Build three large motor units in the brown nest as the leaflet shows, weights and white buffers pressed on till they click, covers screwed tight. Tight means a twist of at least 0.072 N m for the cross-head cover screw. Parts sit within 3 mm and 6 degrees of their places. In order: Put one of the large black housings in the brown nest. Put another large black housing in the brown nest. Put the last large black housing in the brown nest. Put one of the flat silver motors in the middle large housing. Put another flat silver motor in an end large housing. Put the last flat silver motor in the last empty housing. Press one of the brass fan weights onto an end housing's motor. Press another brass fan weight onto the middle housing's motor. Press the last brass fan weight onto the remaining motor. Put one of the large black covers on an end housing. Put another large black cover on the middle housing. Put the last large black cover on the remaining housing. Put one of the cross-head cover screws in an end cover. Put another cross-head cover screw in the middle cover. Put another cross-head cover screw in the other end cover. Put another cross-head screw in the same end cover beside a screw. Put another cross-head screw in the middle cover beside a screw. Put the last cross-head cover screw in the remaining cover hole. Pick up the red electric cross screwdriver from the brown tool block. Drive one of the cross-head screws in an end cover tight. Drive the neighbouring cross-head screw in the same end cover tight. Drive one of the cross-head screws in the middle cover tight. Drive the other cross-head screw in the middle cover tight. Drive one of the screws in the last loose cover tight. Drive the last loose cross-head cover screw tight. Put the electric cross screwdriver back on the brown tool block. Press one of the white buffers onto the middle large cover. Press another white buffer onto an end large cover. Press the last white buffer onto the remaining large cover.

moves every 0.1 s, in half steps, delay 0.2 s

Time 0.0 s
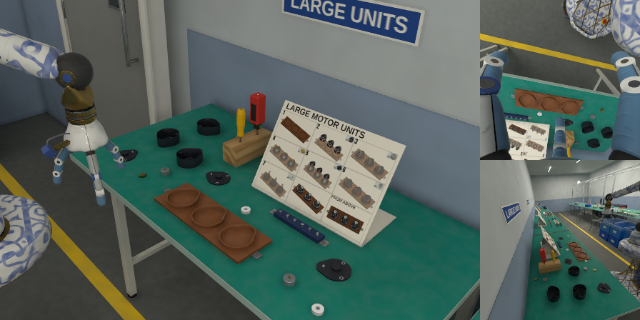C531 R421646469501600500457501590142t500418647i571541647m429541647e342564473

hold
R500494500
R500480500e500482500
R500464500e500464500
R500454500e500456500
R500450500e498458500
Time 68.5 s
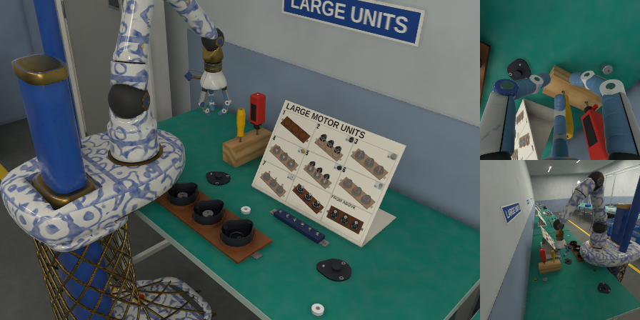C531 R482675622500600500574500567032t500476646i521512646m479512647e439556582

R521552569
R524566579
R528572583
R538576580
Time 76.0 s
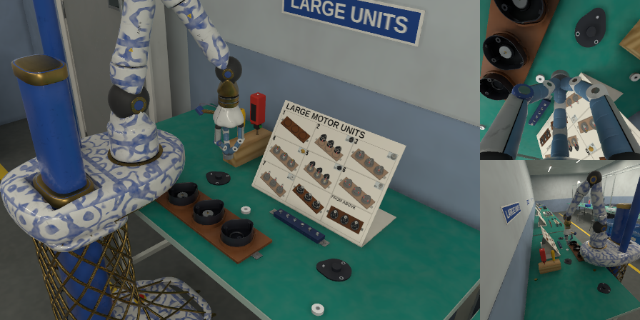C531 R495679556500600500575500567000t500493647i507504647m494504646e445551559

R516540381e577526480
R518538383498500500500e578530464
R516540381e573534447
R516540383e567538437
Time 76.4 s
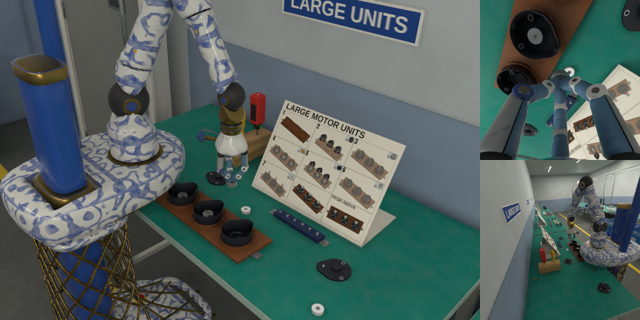C531 R497688531500600500575500567000t500493647i507504646m494504646e459556556

R513544397e559542435
R512548416e551542436
R508550450e540536452
R503542482e528528469
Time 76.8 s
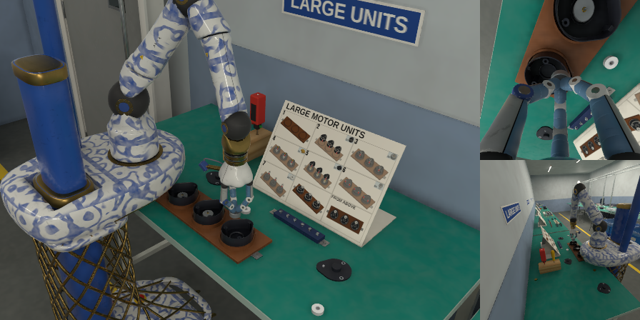C531 R500696510499600500575500567000t500493647i507504646m494504646e473564543

R500526498e515514485
R500508502500500498500m502498499e504504496
hold
hold
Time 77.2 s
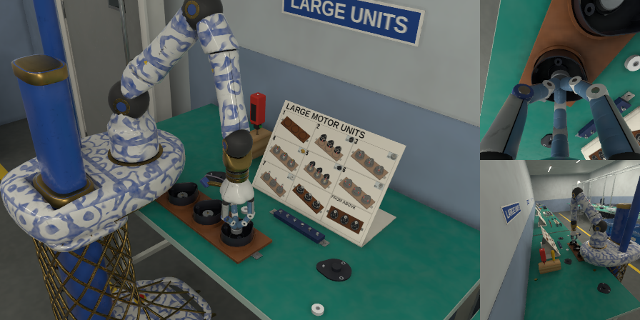C531 R500704503500600500575501567000t500493647i507504646m494504646e480570536

hold
R500504498
R500508496
R500510496
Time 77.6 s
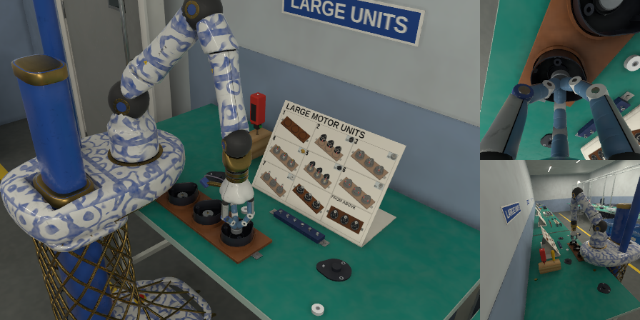C531 R501704503500600500575500567000t500493647i507504646m493504646e480570536

R502510498
R502510498
R500510498
R500510498
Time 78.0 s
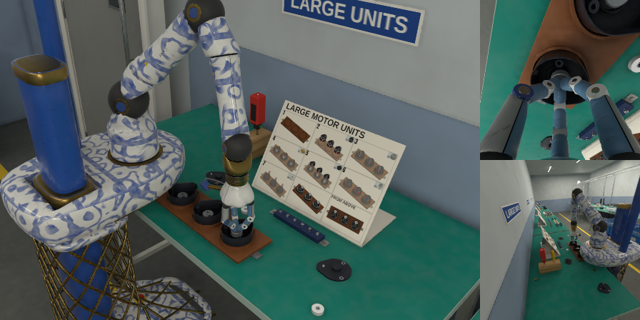C531 R501707503500600500575500567000t500493647i507504646m493504646e481571534

R500510500
R500512500
R500512500
R500510500
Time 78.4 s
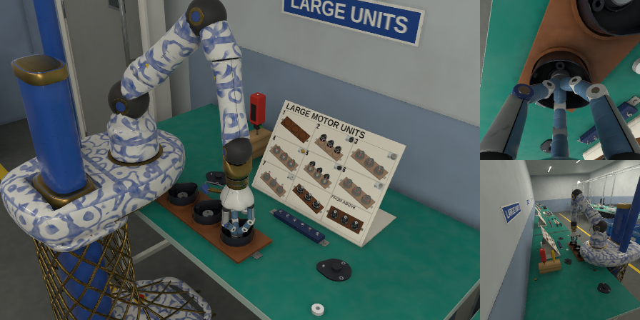C531 R501709503500600500575500567000t500493647i507504646m493504646e482573533

R500500500
hold
Ri495498498
hold
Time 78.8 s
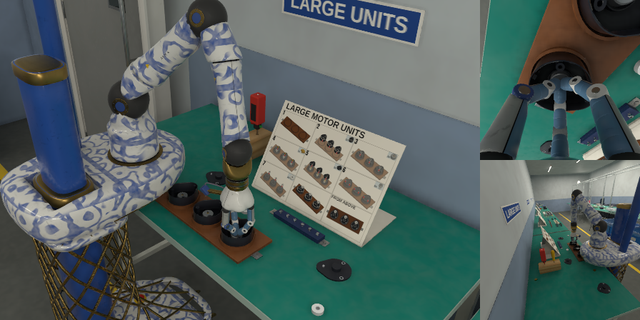C531 R501710503500600500575500567000t500493646i507504646m493504646e483573532

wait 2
Rt500502499i497498498
Rt500501500i499499500m501500500
Rt500499500i501500500m499500500
Rt500498500i501501500m499501500
Rt500498500i502501500m498501500
Rt500497500i503502500m497502500
Rt500495500i504502500m496502500
Rt500495500i504502500m496502500
Rt500496500i502501500m498501500
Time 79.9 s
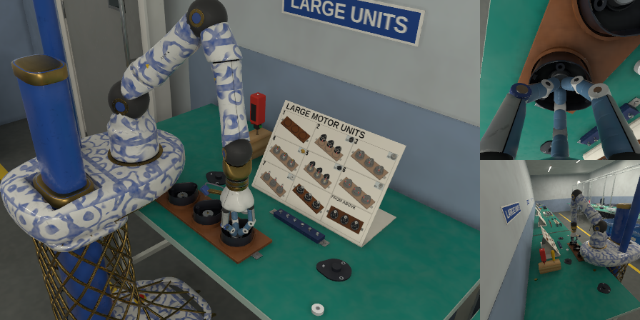C531 R501710503500600500575500567004t500491646i509506646m491505646e483573532

hold
R500494500
R500476500
R500454502500496500500t500496500i504502500m496502500
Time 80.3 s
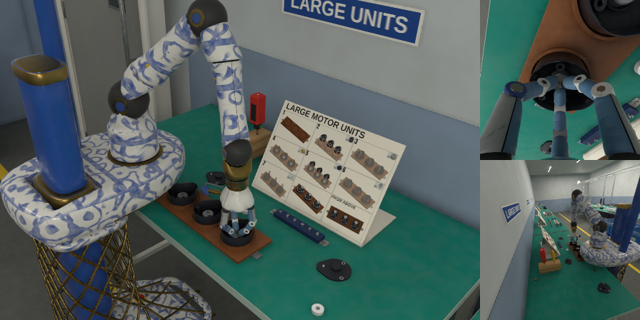C531 R501710503500600500575500567011t500486646i512507646m489507646e483573532

R503426512500486500500t500490500i509505500m491505500
R507408528500474500500t500490501i509505501m491505501
R515406557500466502500m493504501
R522412579500462502500
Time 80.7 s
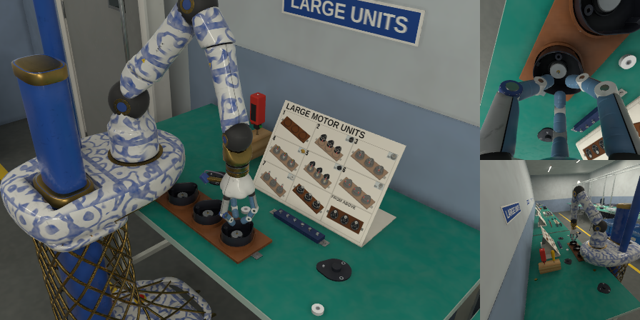C531 R501697504501600500570500572023t500479646i517510646m484509646e477567537

R525422595500460502500t500499500
R527430601500462502500i501500500
R529432606502464502500
R529434606502462500500
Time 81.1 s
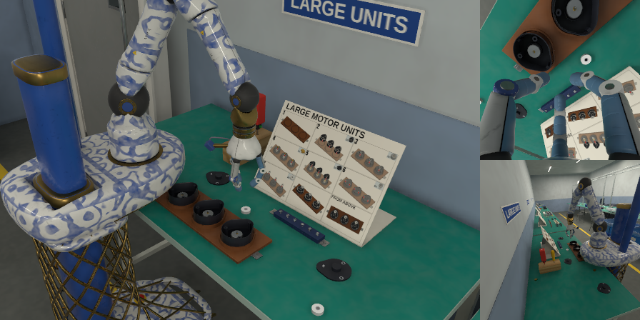C531 R505681519500600499550500587033t500475647i521512647m479512647e462557550

R529434606502462500500
R529436608502464502500
R533436608500464502500
R533436608500462500500
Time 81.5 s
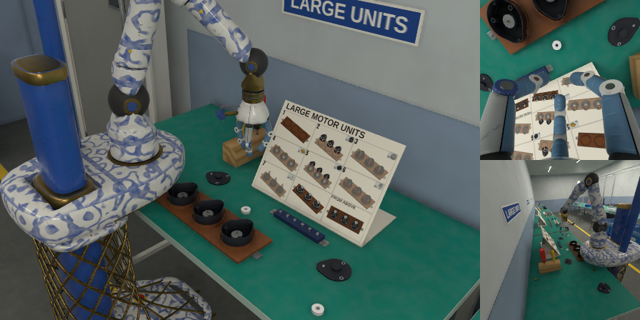C531 R512667541500600500525500597034t500475647i521512647m479512647e450552555

R533438610502462500500
R535442610502462500500
R539446612502462500500
R541448612502462500500
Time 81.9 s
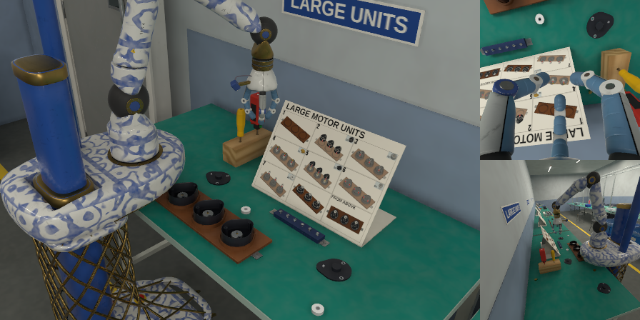C531 R519653564500600499498501600034t500475647i522512647m479512647e447552558

R545454614502460502500
R549462614502460500500
R553470615502462500500e553536557
R557478613502462500500e561546563
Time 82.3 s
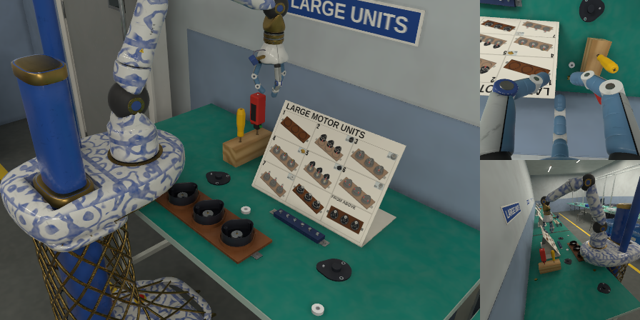C531 R529640591500600499466501594034t500475647i522512647m479512647e454555566

R565492613502462500500
R567508609504464500500
R561536597504468498500
R550562581502472498500
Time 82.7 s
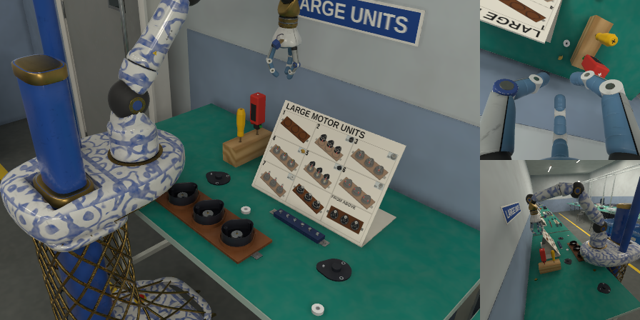C531 R540636612499600498444501583034t500475647i522512647m479512647e467565578

R533586554502482498500
R519602527502490498500
R506608510
R502610504
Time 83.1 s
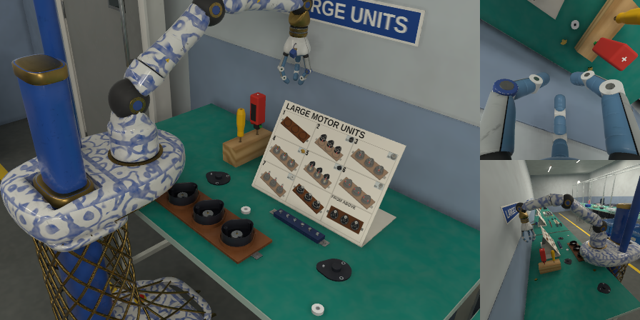C531 R551651629499600499429500570034t500475647i522512647m479512647e480581589

R500612500
R500610500
R500610500
R498610500e517542519
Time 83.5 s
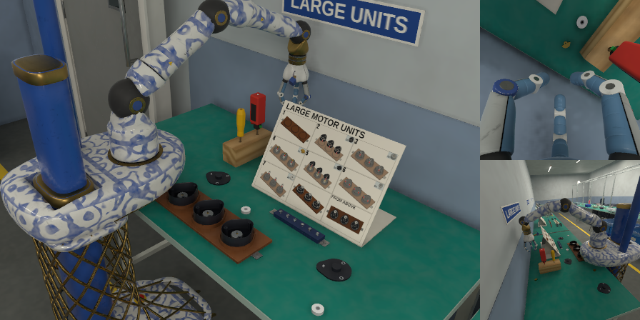C531 R552672630500600499428500569034t500475647i522512647m479512647e484587591

R496604498e513540517
R490594494e511534513
R481574485
R473556481
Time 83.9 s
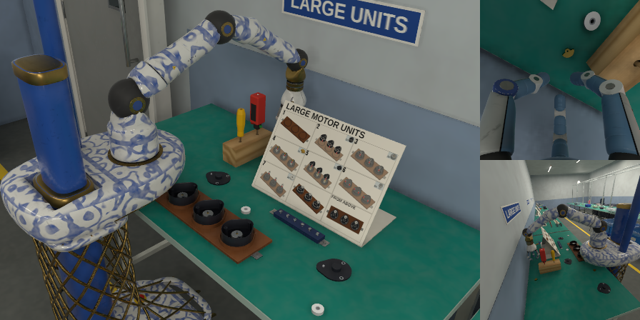C531 R551698629500600499428500569034t500475647i522512647m479512647e488596595

R471538481
R473528483
R483514489
R494504496
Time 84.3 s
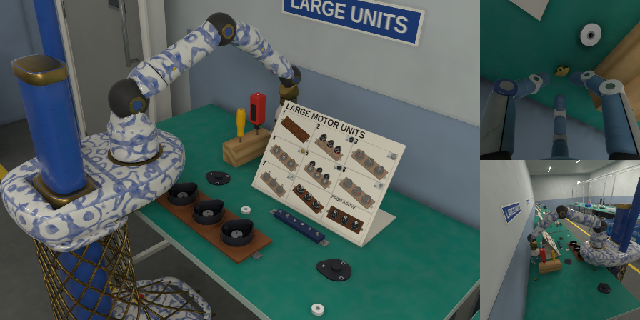C531 R546709626500600500428500569034t500475647i522512647m479512647e488597595

hold
hold
R502508500500512500500
R504518500500524500500
R504524500500524500500
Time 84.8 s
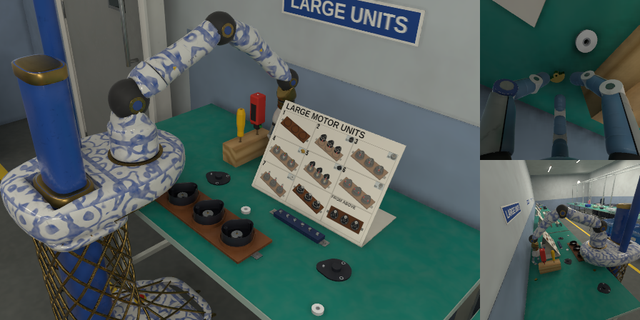C531 R544710625500600500428500569034t500475647i522512647m479512647e488597595

R502524498500518500500
R500514498500510500500
hold
hold
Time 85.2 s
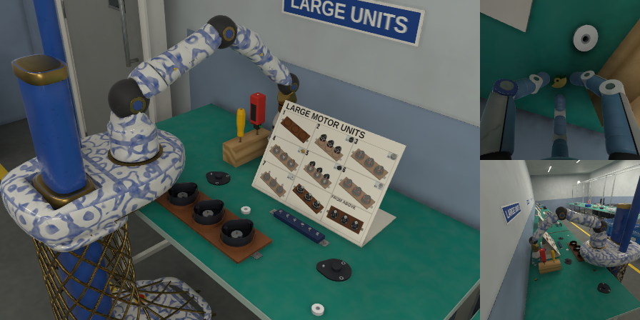C531 R545714625500600500439500579034t500475647i522512647m479512647e489600597

R500500500
R500504500
R500508500
R500512500
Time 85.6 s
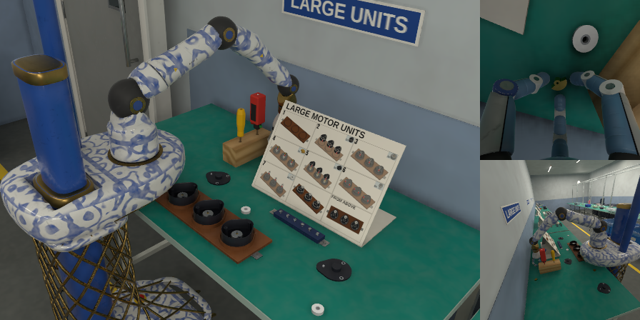C531 R545715625500600500441500581034t500475647i522512647m479512647e489601597

R500512500
R500500500
hold
hold
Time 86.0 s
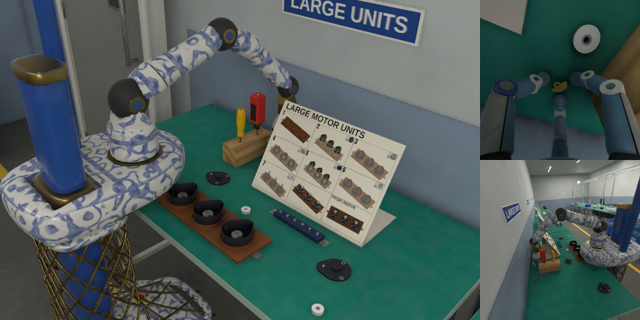C531 R545717625500600500441500581033t500475647i522512647m479512646e490602597

hold
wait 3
Rt500503500i497499500m502499500
Rt500505500i495497500m504498500
Rt500505500m505498500
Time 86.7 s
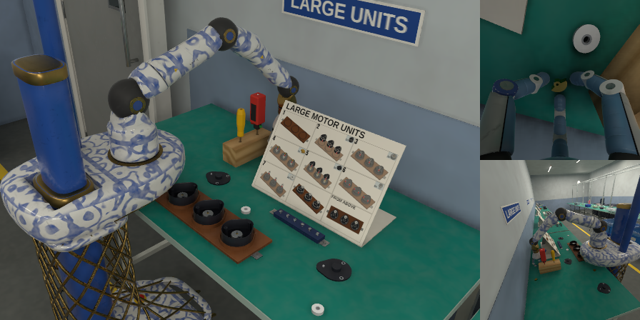C531 R545717625500600500441500581034t500475647i522512647m479512647e489601597

Rt500505500i495497500m505497500
Rt500505500i495497500m505497500
Rt500505500i495497500m505497500
R500500500t500505500i495497500m505497500
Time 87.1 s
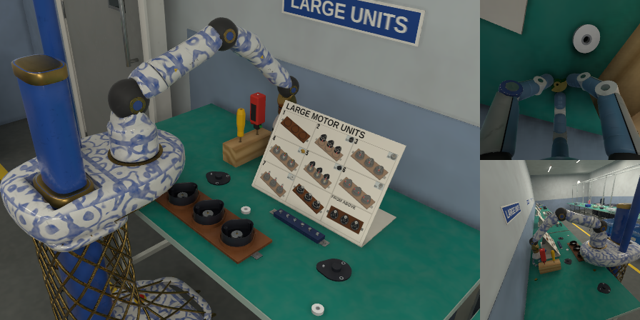C531 R545717625500600500441500581022t500481647i516509647m483510647e489601597

Rt500502499i496498498m503498498
Rt500504497i494497496m505497496
hold
Rt500504498m505497498
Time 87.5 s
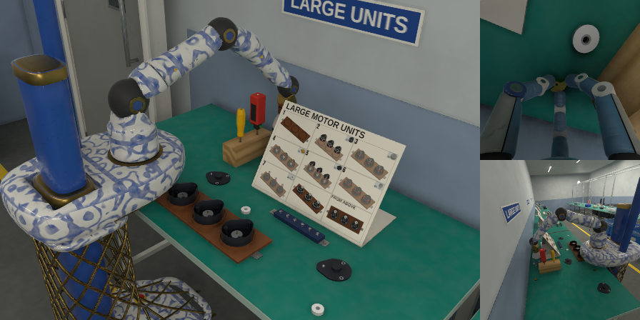C531 R545716625500600500441500581018t500483647i515508648m485509647e489601597

hold
hold
R504480502500506500500
R508458504500510500500
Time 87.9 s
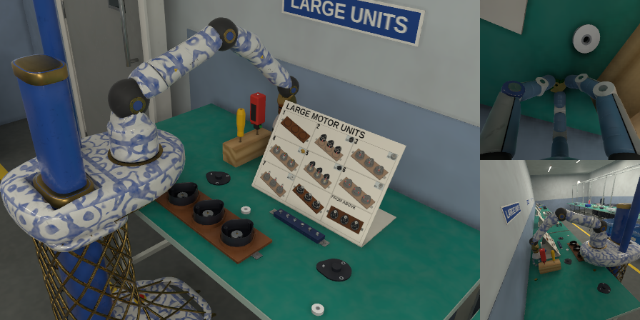C531 R545717625500600500441500581017t500483646i514508646m485508647e489601597

R512438507500516500500
R516426509500520500500i496497498
R514410509500518500500
R508398504500512500500
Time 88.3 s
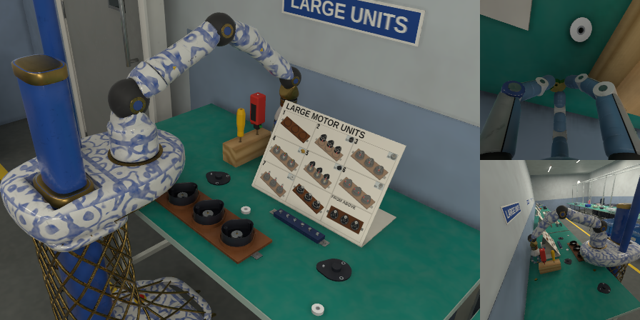C531 R547707626500600500449500586017t500483646i514508646m485508647e488598596

R504388502
R502384500
R500384500
R500382500
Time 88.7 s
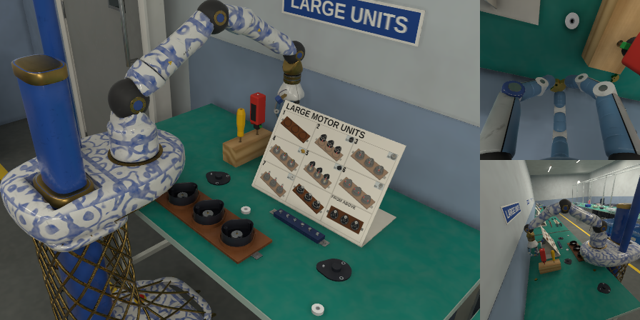C531 R549684627501600500455500589017t500483646i514508646m485508647e483588594

R502380500500502502500e480472491
R500382496
R493386488500502502500
R481392469498506502500
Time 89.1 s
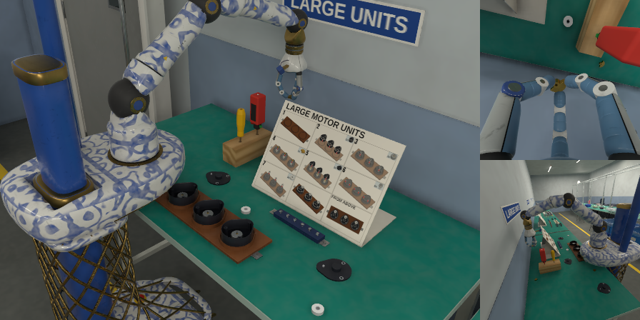C531 R549658627501600501456500590017t500483646i514508646m485508647e478579590

R465418438498512502500
R448448411500518500500
R439474395500522500500i497496498m506498497
R437496389498522502500
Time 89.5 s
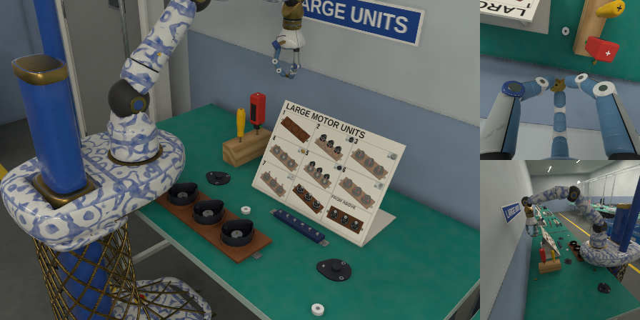C531 R543639617500600500462500593017t500483646i514508646m485508647e471570584

R443516387498522502500
R448530383498524502500i495498498m504497498
R452540384498524502500
R457546388498524502500
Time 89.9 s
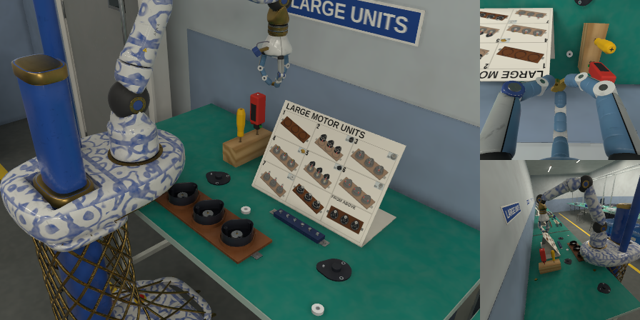C531 R530639594501600501478499598017t500483646i515507646m486509646e456557570

R463552390498524502500
R465556390498522502500
R467560392500522500500
R469562394500522500500
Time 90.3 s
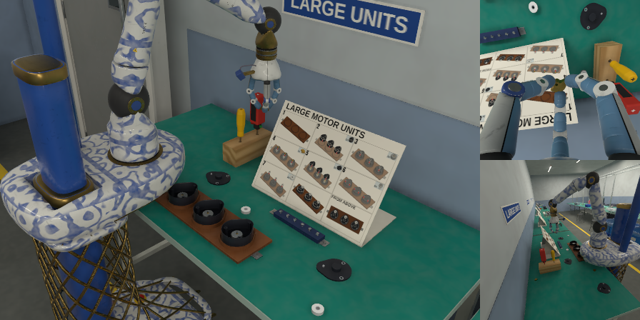C531 R521649569500600500496500600017t500483646i515508646m486508646e448552561

R471564396498524500500
R471566396498524502500
R473568397498522500500
R473568395498522500500
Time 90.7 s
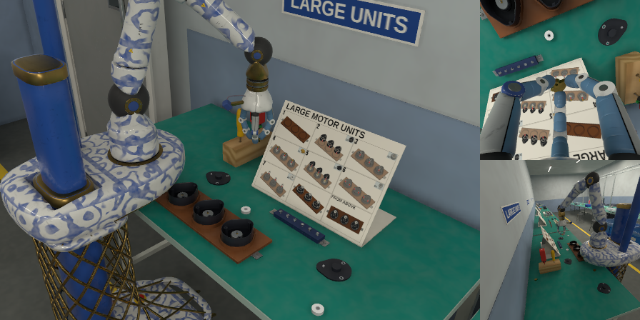C531 R515662549500600501511499599017t500483646i515508646m486508646e449552556

R473568395498522500500
R475568397498522500500
R477572403498522500500e568534467
R476576409498520500500e568540457
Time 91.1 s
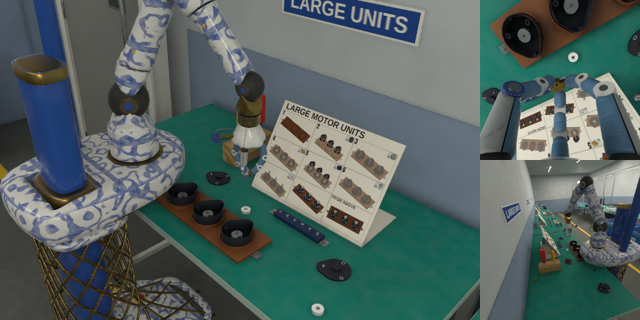C531 R508678524500600501529499596017t500483646i515508646m486508646e459555552

R481578427498514498500e562542451
R488576449498510498500e555542449
R493564474498506500500
R498548490m503496498
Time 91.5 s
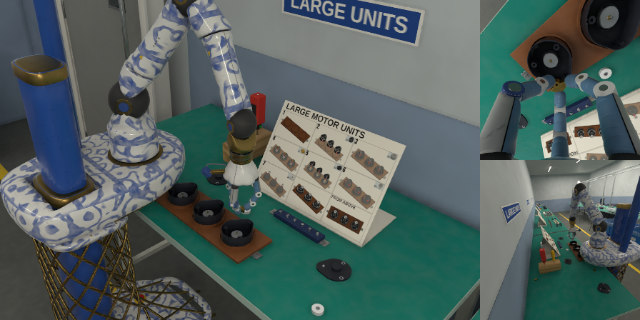C531 R503695506500600501542499591017t500483646i515508646m486508646e473564543

R500526500
R502508502
hold
hold
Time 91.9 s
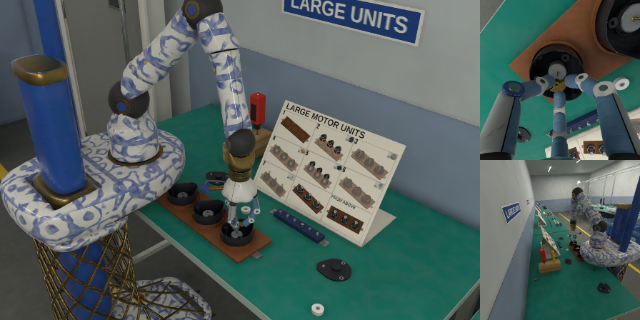C531 R502704504499600500543500590017t500483646i515508646m485508646e480570536

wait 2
R498502500500498500500i497497499m505498498
R496506500500494500500
R496508500500492500500
R496510500500490500500
